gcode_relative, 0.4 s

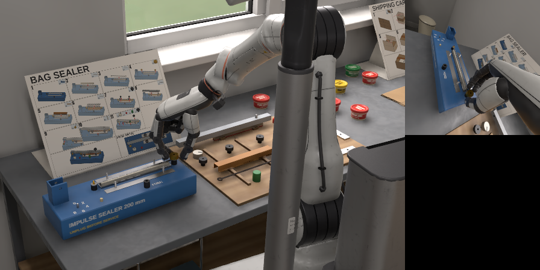R 557 90 101, 4 3 -100, 57 82 5, 26, tips 21 43 177, 34 90 178, 9 90 178, -14 57 94, -30 56 84. Base. Camera -729 631 887, 80 -39 -47, -43 -90 1

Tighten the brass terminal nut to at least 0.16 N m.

G91 G1 X1.6 Y-0.4 Z-0.6 A0.9 B-0.7 C24.9 S1.1
M100 (thumb) 0.1 2.4 -0.3
M100 (index) 0.1 -6.9 0.1
M100 (middle) 0.0 -7.3 -0.4
